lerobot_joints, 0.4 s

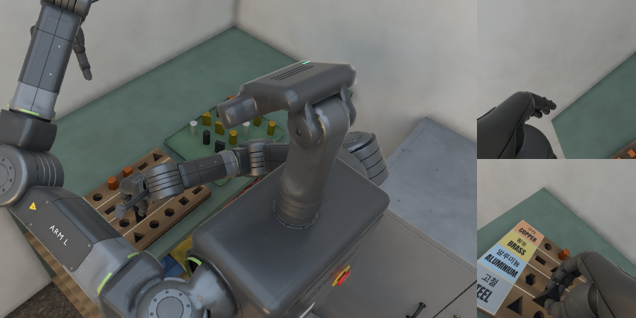R joints 48 6 -70 112 14 -108 72, 382 62 119, 0 0 -100, 100 5 0, 11, tips 16 34 124, 24 61 125, 6 60 126, -11 43 56, -22 42 51. L joints 97 10 -52 73 50 -107 46, 566 52 454, 0 0 -100, -100 0 0, 96, tips 15 12 123, 21 -106 124, 4 -106 125, -13 -107 122, -28 -104 102. Torso joints 370. Base. Camera -172 323 992, 44 -49 -75, -69 -72 7
{"right_j1.pos": 48.3, "right_j2.pos": 5.8, "right_j3.pos": -70.1, "right_j4.pos": 111.9, "right_j5.pos": 13.6, "right_j6.pos": -108.2, "right_j7.pos": 71.8, "right_grip.pos": 12, "right_thumb_x.pos": 15.7, "right_thumb_y.pos": 34.0, "right_thumb_z.pos": 124.3, "right_index_x.pos": 24.2, "right_index_y.pos": 60.7, "right_index_z.pos": 125.5, "right_middle_x.pos": 6.0, "right_middle_y.pos": 59.9, "right_middle_z.pos": 125.9, "right_ring_x.pos": -10.5, "right_ring_y.pos": 42.8, "right_ring_z.pos": 55.9, "right_little_x.pos": -22.0, "right_little_y.pos": 41.9, "right_little_z.pos": 50.8, "left_j1.pos": 96.6, "left_j2.pos": 10.2, "left_j3.pos": -51.7, "left_j4.pos": 72.8, "left_j5.pos": 49.9, "left_j6.pos": -107.0, "left_j7.pos": 45.8, "left_grip.pos": 100, "left_thumb_x.pos": 15.1, "left_thumb_y.pos": 12.0, "left_thumb_z.pos": 123.1, "left_index_x.pos": 21.1, "left_index_y.pos": -105.7, "left_index_z.pos": 124.2, "left_middle_x.pos": 4.0, "left_middle_y.pos": -106.2, "left_middle_z.pos": 125.3, "left_ring_x.pos": -12.5, "left_ring_y.pos": -106.9, "left_ring_z.pos": 121.5, "left_little_x.pos": -28.1, "left_little_y.pos": -104.4, "left_little_z.pos": 102.2, "t1.pos": 369.9, "forward.pos": 0.0, "left.pos": 0.0, "turn_left.pos": 0.0}

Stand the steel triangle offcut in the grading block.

{"right_j1.pos": 47.3, "right_j2.pos": 2.2, "right_j3.pos": -72.2, "right_j4.pos": 110.3, "right_j5.pos": 11.8, "right_j6.pos": -108.5, "right_j7.pos": 73.2, "right_grip.pos": 0, "right_thumb_x.pos": 15.6, "right_thumb_y.pos": 40.5, "right_thumb_z.pos": 122.0, "right_index_x.pos": 23.3, "right_index_y.pos": 57.5, "right_index_z.pos": 124.5, "right_middle_x.pos": 5.9, "right_middle_y.pos": 55.6, "right_middle_z.pos": 123.8, "right_ring_x.pos": -10.5, "right_ring_y.pos": 41.8, "right_ring_z.pos": 58.1, "right_little_x.pos": -20.9, "right_little_y.pos": 40.9, "right_little_z.pos": 52.9, "left_j1.pos": 96.6, "left_j2.pos": 10.1, "left_j3.pos": -51.6, "left_j4.pos": 72.7, "left_j5.pos": 49.9, "left_j6.pos": -107.0, "left_j7.pos": 45.8, "left_grip.pos": 100, "left_thumb_x.pos": 15.1, "left_thumb_y.pos": 12.0, "left_thumb_z.pos": 123.1, "left_index_x.pos": 21.1, "left_index_y.pos": -105.7, "left_index_z.pos": 124.2, "left_middle_x.pos": 4.0, "left_middle_y.pos": -106.2, "left_middle_z.pos": 125.3, "left_ring_x.pos": -12.5, "left_ring_y.pos": -106.9, "left_ring_z.pos": 121.5, "left_little_x.pos": -28.1, "left_little_y.pos": -104.4, "left_little_z.pos": 102.2, "t1.pos": 369.5, "forward.pos": -0.2, "left.pos": 0.0, "turn_left.pos": 0.0}
